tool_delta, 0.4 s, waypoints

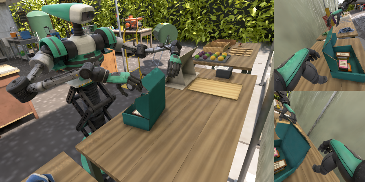R -50 336 652, 42 90 9, 91 -42 2, 56, tips 15 12 124, 21 82 125, 4 82 125, -13 83 122, -28 85 110. L 172 393 956, -34 91 -25, -2 25 97, 72, tips 15 -4 124, 21 -90 125, 4 -90 125, -13 -91 121, -27 -92 108. Base. Camera 618, -4 46 89, 100 9 0

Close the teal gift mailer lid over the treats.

R489502536518525471508t500495500i500505500m500505500r500505500l501504500 L500500500500500500500t500500500i500500500m500501500r500500500l500499500 B500500500
